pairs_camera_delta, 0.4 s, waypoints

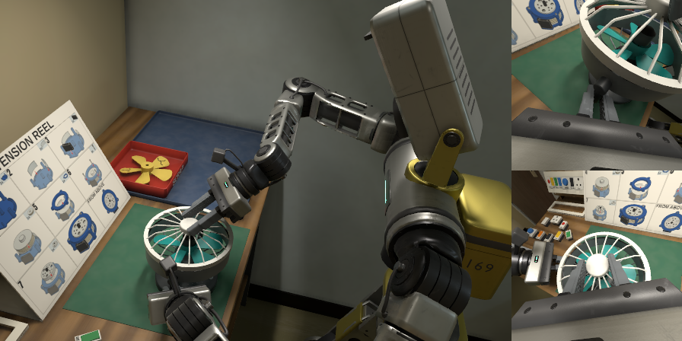R -133 106 961, -80 59 8, -34 -56 75, 39. L -172 248 949, -32 1 95, 94 -8 32, 12. Base. Camera 1670, 12 -82 -56

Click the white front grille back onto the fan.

R: position x=-4 y=+28 z=+19 grip=-10 | L: position x=+0 y=+1 z=+2 rotation rx=+0.0 ry=-0.1 rz=+0.3 grip=-12
